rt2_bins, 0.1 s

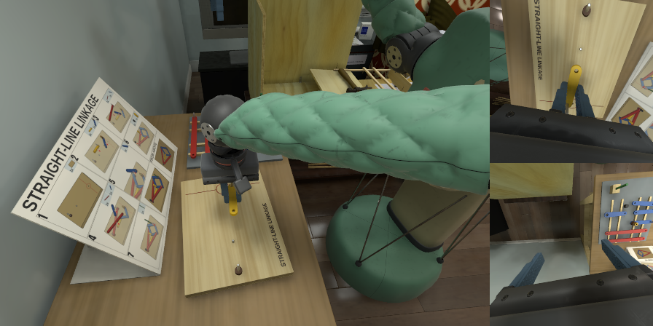R 685 -510 321, 0 0 -100, 0 100 0, 110. L 784 106 107, -1 0 -100, 98 -18 -1, 17. Camera 845 466 576, -17 -69 -71, -97 26 -1

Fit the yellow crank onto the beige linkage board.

0 128 128 128 128 128 128 0 131 132 123 128 128 130 255
